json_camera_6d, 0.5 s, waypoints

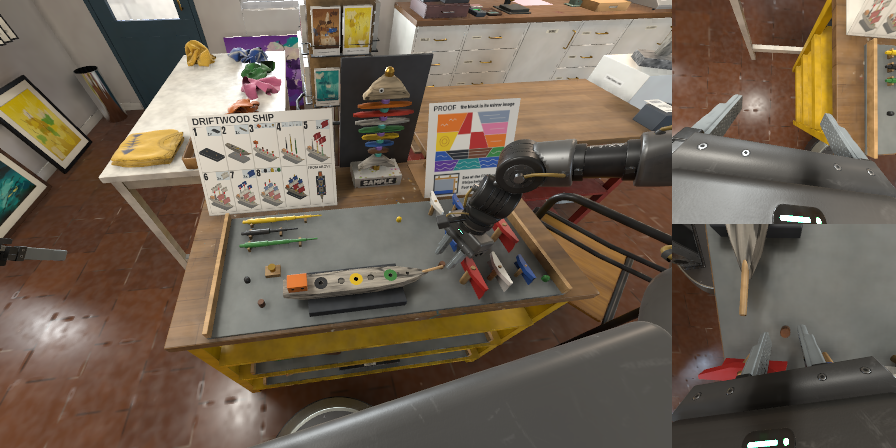R 288 87 693, -20 69 70, -38 -71 60, 38. L -613 58 530, 5 18 98, 100 6 -6, 110. Base. Camera 1447, 0 -64 -76
{"right": {"position": [0.288, 0.087, 0.693], "rotation": [-0.905, 0.145, -0.399, -0.377, -0.709, 0.596], "gripper": 0.038}, "left": {"position": [-0.613, 0.058, 0.530], "rotation": [0.071, -0.982, 0.173, 0.996, 0.062, -0.057], "gripper": 0.110}, "base": [0.000, 0.000, 0.000]}

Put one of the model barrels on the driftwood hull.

{"right": {"position": [0.288, 0.103, 0.712], "rotation": [-0.905, 0.145, -0.399, -0.377, -0.709, 0.596], "gripper": 0.038}, "left": {"position": [-0.613, 0.058, 0.530], "rotation": [0.071, -0.982, 0.173, 0.996, 0.062, -0.057], "gripper": 0.110}, "base": [0.000, 0.000, 0.000]}
